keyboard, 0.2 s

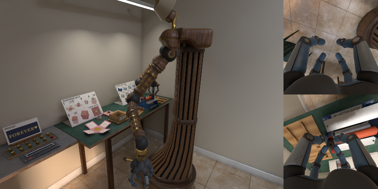R 163 670 2190, 0 100 0, -99 0 16, 35, tips 0 -28 179, 27 0 178, 0 28 179, -27 -1 178. L -1 830 813, 0 100 0, -45 0 90, 59, tips 0 40 179, 39 0 179, 0 -39 179, -39 0 179. Base. Camera 826, 0 30 95, 100 0 0

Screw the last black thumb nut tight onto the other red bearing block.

R> q24
